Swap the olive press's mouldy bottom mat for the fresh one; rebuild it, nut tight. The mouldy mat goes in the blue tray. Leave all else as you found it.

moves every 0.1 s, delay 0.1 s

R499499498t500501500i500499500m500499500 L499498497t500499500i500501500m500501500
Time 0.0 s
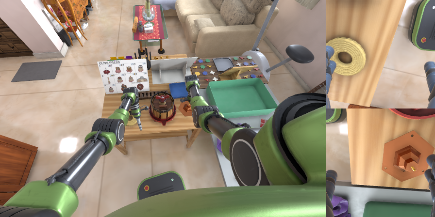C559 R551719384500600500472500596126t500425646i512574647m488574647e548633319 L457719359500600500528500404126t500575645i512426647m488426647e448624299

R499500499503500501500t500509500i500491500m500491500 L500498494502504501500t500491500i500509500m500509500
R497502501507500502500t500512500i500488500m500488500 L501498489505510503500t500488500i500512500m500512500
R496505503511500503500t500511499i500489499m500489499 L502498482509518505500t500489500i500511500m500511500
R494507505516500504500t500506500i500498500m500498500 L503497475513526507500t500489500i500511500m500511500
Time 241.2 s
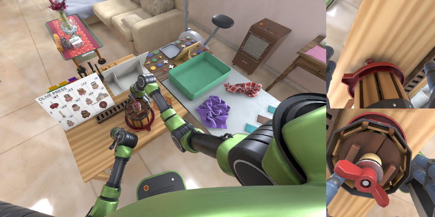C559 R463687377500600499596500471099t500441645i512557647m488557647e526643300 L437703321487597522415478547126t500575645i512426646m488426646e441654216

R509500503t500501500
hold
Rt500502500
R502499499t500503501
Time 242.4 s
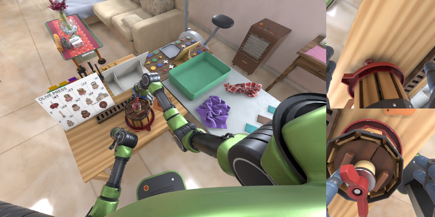C559 R469687379500600500596500471100t500440645i512557647m488557647e528643300 L437703321487597522415478547126t500575645i512426646m488426646e442654216

Rt500507501
Rt500509501
Rt500511501
Rt500513501
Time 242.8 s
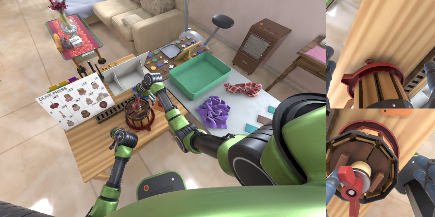C559 R471687379500600500596500472104t500436645i512557647m488557647e530644299 L437703321487597522415478547126t500575645i512426646m488426646e442654215

Rt500514502
R504499500t500514502
R497497500t500515502
R491492500t500516502
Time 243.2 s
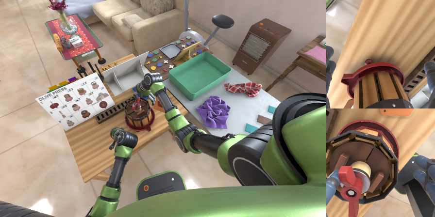C559 R471687379500600499596500472102t500437644i512557647m488557647e530644299 L437703321487597522415478547126t500575645i512426646m488426646e442654215

R490481499
R493469499501500501500t500507502i500504500m500505500
R501459500503500501500t500495503i500513500m500513500
R510453502506500502500t500487503i500513500m500512501
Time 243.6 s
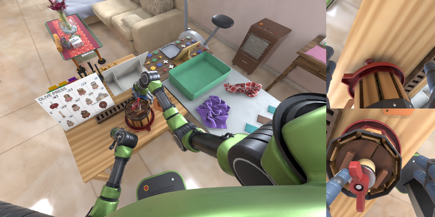C559 R468683379500600500596500471093t500447646i512558647m488558647e527643300 L437703321487597522415478547126t500575645i512426646m488426646e442654215

R522452506510500503500t500483500i500511500m500509500
R533452510514500504500t500485497i500506500m500506500
R540453513516500505500t500490497
R543453514517500505500
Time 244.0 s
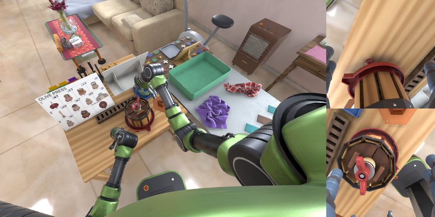C559 R473667381497599510596505472125t500431648i512573647m488572647e530644300 L437703321487597522415478547126t500575645i512426646m488426646e442654216

R544453514517500505500
R543454513517500505500
R539459512516500504500
R532465510514500503500
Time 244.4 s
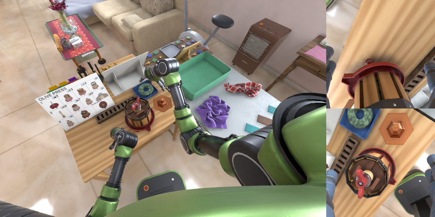C559 R487652387491595529595517474126t500425646i512574647m488574647e536646297 L436703321487597522415478547126t500575645i512426646m488426646e441654216

R521477506509500502500
hold
hold
hold
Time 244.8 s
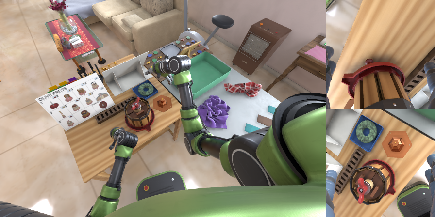C559 R495643390488591540594523476126t500425646i512574647m488574647e539647296 L436703321487597522415478547126t500575645i512426646m488426646e441654216

R500499499
hold
hold
hold
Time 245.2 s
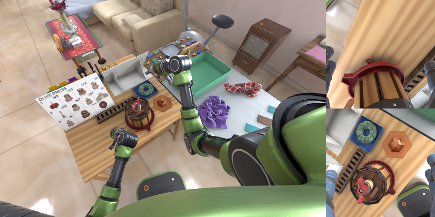C559 R495643390488591541594523476126t500425646i512574647m488574647e539647296 L437703321487597522415478547126t500575645i512426646m488426646e441654216

hold
hold
hold
hold
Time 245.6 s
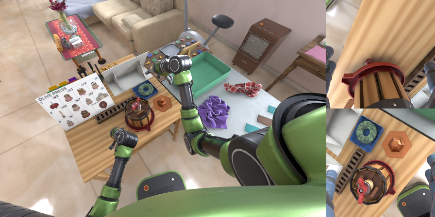C559 R495643390488591540594523476126t500425646i512574647m488574647e539647296 L436703321487597522415478547126t500575645i512426646m488426646e441654216

done
